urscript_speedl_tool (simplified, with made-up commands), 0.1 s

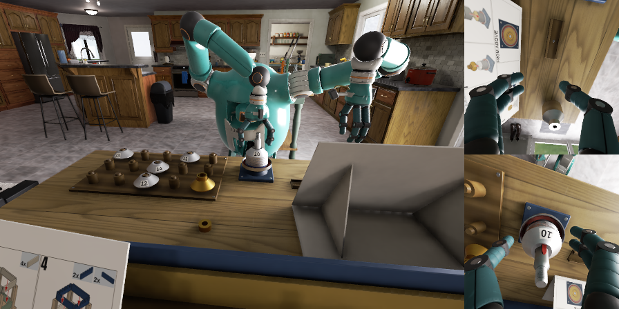R 90 310 787, -1 100 -2, 97 2 23, 91, tips 0 -55 146, 12 53 147, -12 54 147. L 350 220 626, -1 100 0, 1 0 100, 57, tips 0 37 146, 12 -37 147, -12 -37 147. Base. Camera 423, 0 42 91, 100 0 0

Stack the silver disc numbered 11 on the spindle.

right: speedl(in_tool([0.128, -0.145, -0.017, 0.02, 0.05, -0.26]), a=5)
right: rq_move(70)
right: set_thumb([0.000, 0.000, 0.000])
right: set_index([0.000, 0.000, 0.000])
right: set_middle([0.000, 0.000, 0.000])
left: speedl(in_tool([0.000, 0.000, 0.000, 0.00, 0.00, 0.00]), a=5)
left: rq_move(141)
left: set_thumb([0.000, 0.000, 0.000])
left: set_index([0.000, 0.000, 0.000])
left: set_middle([0.000, 0.000, 0.000])
set_base([0.000, 0.000, 0.00])
